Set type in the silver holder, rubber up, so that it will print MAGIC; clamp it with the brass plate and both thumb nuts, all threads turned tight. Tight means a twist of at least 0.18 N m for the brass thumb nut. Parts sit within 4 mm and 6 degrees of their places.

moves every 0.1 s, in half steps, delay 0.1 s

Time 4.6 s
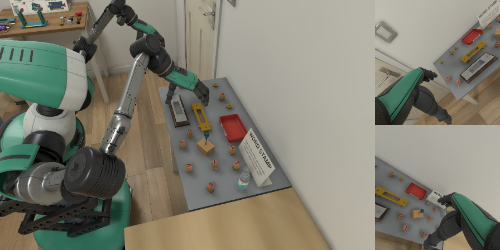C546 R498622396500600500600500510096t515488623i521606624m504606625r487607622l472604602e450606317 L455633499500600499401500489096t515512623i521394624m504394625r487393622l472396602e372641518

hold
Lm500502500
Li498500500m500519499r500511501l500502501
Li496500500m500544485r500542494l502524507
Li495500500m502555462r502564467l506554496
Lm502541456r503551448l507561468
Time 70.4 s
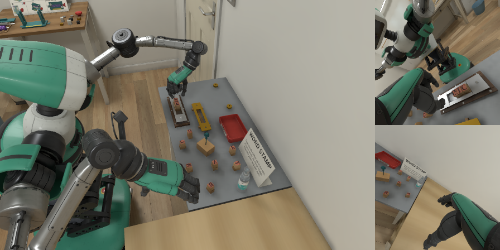C546 R488628314500600500600500510096t515488623i521606624m504606625r487607622l472604602e412633265 L489661451505599485592501540019t515477624i515428625m506457572r490460566l478461559e433619487

R497534478 L530492430500462500500m500499502e514494477
L532496431499462497500m500499501
L530500430499462497500
Re501500503 L532500431498462499500e515518486
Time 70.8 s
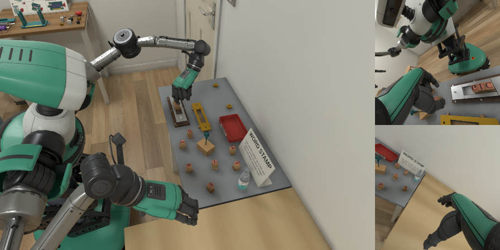C546 R487634310500600500600500510096t515488623i521606624m504606625r487607622l472604602e408635264 L496659436510599488577501564019t515477624i515429625m506457574r490460566l478461559e436618482

L532500431498462499500e520524486
L532502431499462497500e517522487
L531498428499462497500e514514484
L531500428501462498500e515518480
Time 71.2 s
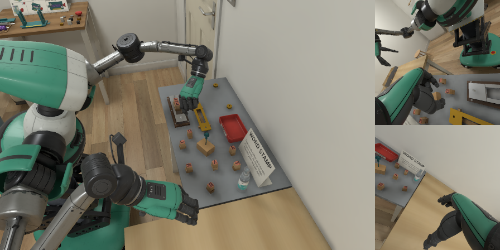C546 R487634310500600500600500510096t515488623i521606624m504606625r487607622l472604602e408635264 L503660421513599490556501583019t515477624i515429625m506457574r490460566l478461559e440622478

L532500431501462498500e514512477
L533502429499462497500e514498473
L533500429499462497500e510490470
L531500428499462497500e512488466
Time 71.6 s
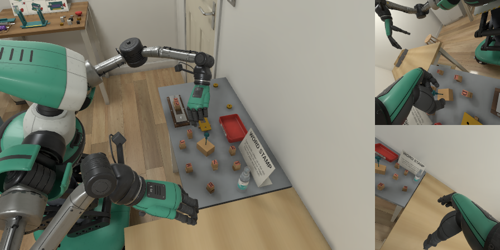C546 R487634310500600499600500510096t515488623i521606624m504606625r487607622l472604602e408635264 L510660406515599495531500595019t515477624i515429625m506457574r490460566l478461559e443622472

L531500428501462498500e509484461
L533502429501462498500
L535504429501462498500
L532508431499462497500
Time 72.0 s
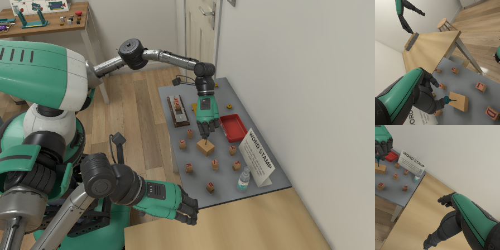C546 R487634310500600500600500510096t515488623i521606624m504606625r487607622l472604602e408635264 L517660391516599499504500600019t515477624i515429625m506457574r490460566l478461559e446620462

L528522436499462497500
L528536444501462498500
L519552462501470498500e503498473
L509560480501478496500
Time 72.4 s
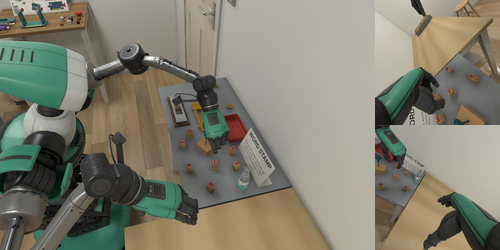C546 R487634310500600499600500510096t515488623i521606624m504606625r487607622l472604602e408635264 L523665378516599504476500597019t515477624i515429625m506457574r490460566l478461559e448620453

L504548495
L500532500501496498500
L499520502
L499512502
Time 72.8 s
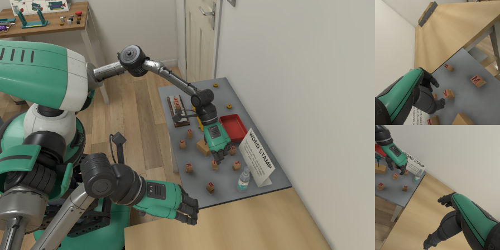C546 R487634310500600500600500510096t515488623i521606624m504606625r487607622l472604602e408635264 L524675376517598506469500595019t515477624i515429625m506457574r490460566l478461559e448621453

L499506502
L500504500
hold
hold
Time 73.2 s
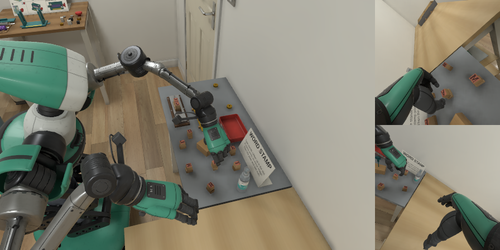C546 R487634310500600500600500510096t515488623i521606624m504606625r487607622l472604602e408635264 L524676376517598506469500595019t515477624i515429625m506457574r490460566l478461559e448622453

hold
L500512500
L503524499497502501500
L503528499
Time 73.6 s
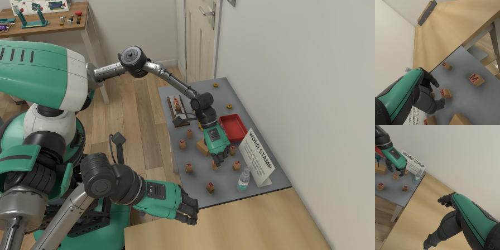C546 R487634310500600500600500510096t515488623i521606624m504606625r487607622l472604602e408635264 L524679376516599505470500595019t515477624i515429625m506457574r490460566l478461559e449623453

L502524501500500500500
L500518500
L498514499
L498508499
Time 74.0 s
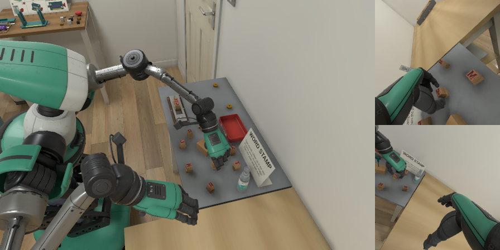C546 R487634310500600500600500510096t515488623i521606624m504606625r487607622l472604602e408635264 L524683376516599505470500595019t515477624i515429625m506457574r490460566l478461559e449626453

hold
hold
Lt500498500i500503500
Lt500495500i500505500
Li500505500
